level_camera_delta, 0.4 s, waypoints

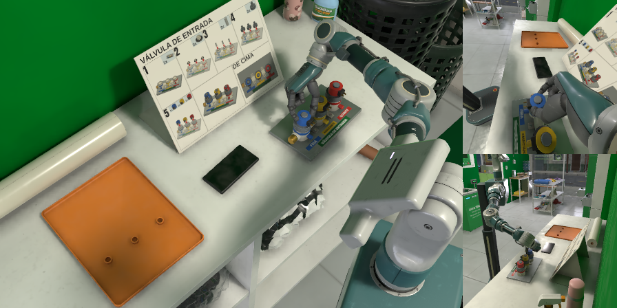R 203 1122 941, 16 86 -48, -95 0 -31, 17, tips 16 25 124, 15 68 125, 7 45 63, -10 43 56, -22 42 51. Base. Camera 2127, 0 81 58, 100 -1 0

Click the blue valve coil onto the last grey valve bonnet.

R501513499500500500485t504539483i506463483m500500500r500499501l500500500 B500500500
